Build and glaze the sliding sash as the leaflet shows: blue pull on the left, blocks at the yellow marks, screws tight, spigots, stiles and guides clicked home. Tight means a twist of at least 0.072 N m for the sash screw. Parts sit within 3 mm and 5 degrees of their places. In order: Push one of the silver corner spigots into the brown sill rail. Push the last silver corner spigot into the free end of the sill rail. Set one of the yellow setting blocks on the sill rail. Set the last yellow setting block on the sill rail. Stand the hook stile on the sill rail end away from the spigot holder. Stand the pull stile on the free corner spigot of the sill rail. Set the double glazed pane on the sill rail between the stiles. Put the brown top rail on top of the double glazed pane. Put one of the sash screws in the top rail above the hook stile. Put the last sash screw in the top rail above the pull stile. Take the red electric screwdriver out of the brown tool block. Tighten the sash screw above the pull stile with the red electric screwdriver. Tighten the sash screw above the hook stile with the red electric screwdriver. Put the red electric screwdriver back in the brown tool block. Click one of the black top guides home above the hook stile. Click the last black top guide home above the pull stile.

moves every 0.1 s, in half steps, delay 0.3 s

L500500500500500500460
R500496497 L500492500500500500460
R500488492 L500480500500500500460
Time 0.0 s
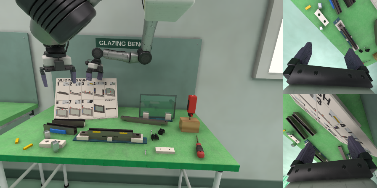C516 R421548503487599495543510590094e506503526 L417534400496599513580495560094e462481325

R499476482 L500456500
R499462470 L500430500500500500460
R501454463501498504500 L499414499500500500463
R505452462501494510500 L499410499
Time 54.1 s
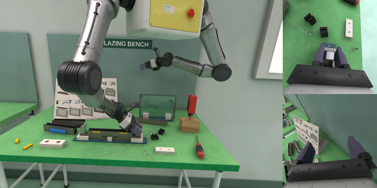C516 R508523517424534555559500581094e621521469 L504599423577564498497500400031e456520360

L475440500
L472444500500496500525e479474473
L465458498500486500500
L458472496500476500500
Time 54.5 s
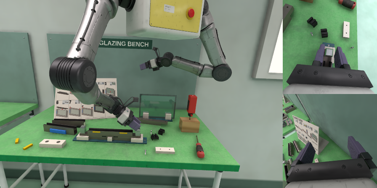C516 R508523517424534555559500581094e621521469 L500591423577564498497500400031e452517358

L446486496500468500500
L443494496500462500500
L442498495500460500500
L442500495500460500500
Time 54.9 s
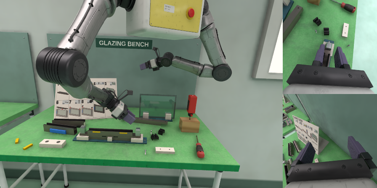C516 R508523517424534555559500581094e621521469 L492583422576564507509500400031e448511351

L441500496500460500500e515474469
L439500495500458500500e522476471
L441502493500460500500
L439502495500460500500
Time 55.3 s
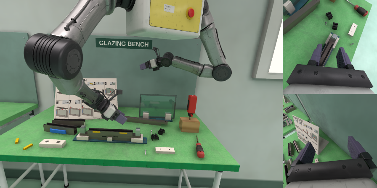C516 R508523517424534555559500581094e621521469 L480582422572564528536500407048e447504344

L438502496500460500500
L439502495500460500500
L438504493500460500500
L438504493501460501500
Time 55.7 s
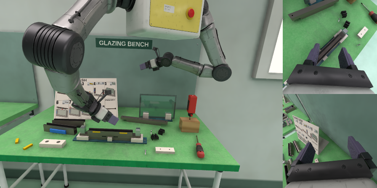C516 R508523517424534555559500581094e621521469 L467582420561564547562500421056e451499339

L438504493501460501500
L439506492500460500500
L438506493500460500500
L436506492500460500500
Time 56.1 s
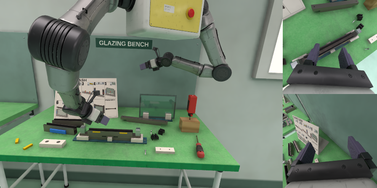C516 R508523517424534555559500581094e621521469 L454583419545564563581500442056e456497336

L436506492499460501500e537510503
L436508492499460501500e534512506
L436508492500460500500
L436508492500460500500
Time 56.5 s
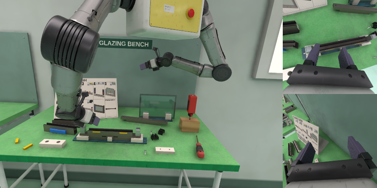C516 R508523517424534555559500581094e621521469 L442584417526564573594500467056e462497335

L438508490500460500500
L438508490501460501500
L437510489500458500500
L437510489499460501500
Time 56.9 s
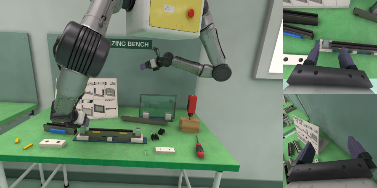C516 R508523517424534555559500581094e621521469 L429586415505564577600499495056e468500337

L437510489499460501500
L435510488500460500500
L438510488500460500500
L438512488500460500500
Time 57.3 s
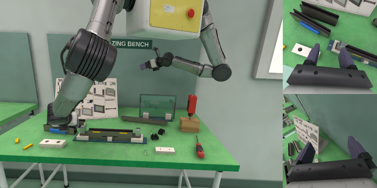C516 R508523517424534555559500581094e621521469 L416588413482564575597500523056e471503339

L438512488499460501500
L439514486499460501500
L439512486500460500500
L439514486500460500500
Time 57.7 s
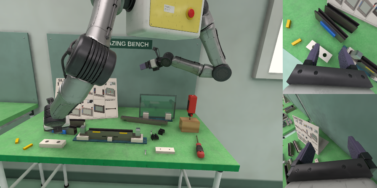C516 R508523517424534555559500581094e621521469 L403590410462564567587499550056e470506342

L438514485500460500500
L438514482499460501500
L442516483500460500500
L442518483499460499500
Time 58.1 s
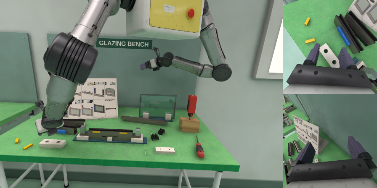C516 R508523517424534555559500581094e621521469 L390593407445564553569500572056e458505342

L444516485499462499500
L448514486499464501500
L463512488500472500500
L477508494500482500500
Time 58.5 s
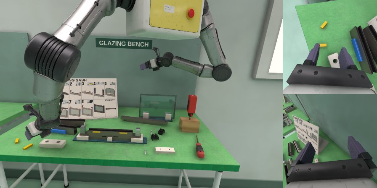C516 R508523517424534555559500581094e621521469 L378596404432564535546500589056e446505345

L487502496
hold
hold
hold
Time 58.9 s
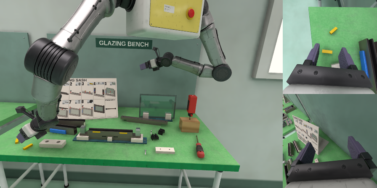C516 R508523517424534555559500581094e621521469 L371598402427564523530500595056e442508350

L499506501
L496514501
L494526503
L491534503499498499500
L489538503
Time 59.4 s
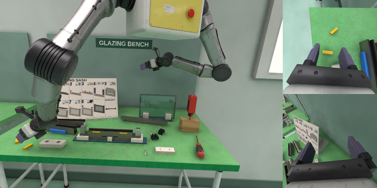C516 R508523517424534555559500581094e621521469 L370599402427564523530500595056e442509351

L487538504
L493530501
L496518501
L499508499
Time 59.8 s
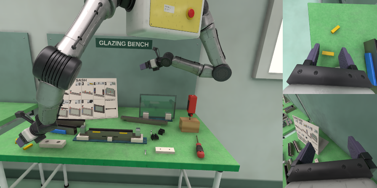C516 R508523517424534555559500581094e621521469 L368605402427564522529500596056e442513356

hold
hold
L500500500500500500460
L500500500500500500460
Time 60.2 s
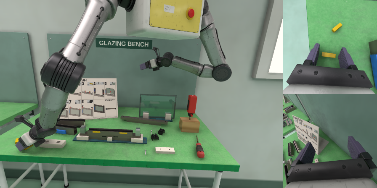C516 R508523517424534555559500581094e621521469 L367609402427564522529500596056e443517361

L500500500500500500460
hold
L500500500500500500460
L500500500500500500460
L500500500500500500490
L500500500500500500490
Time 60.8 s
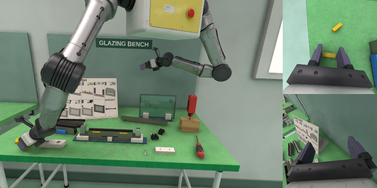C516 R508523517424534555559500581094e621521469 L367609402427564522529500596039e443517361

L500500500500500500490
L500494500
L499486501
L497474500
L499466499
L501470499
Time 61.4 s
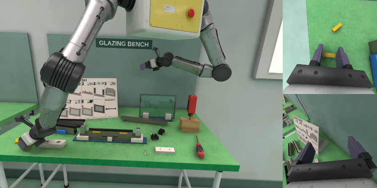C516 R508523517424534555559500581094e621521469 L367608402427564522529500596039e443517360

L501480499
L501490501
hold
hold
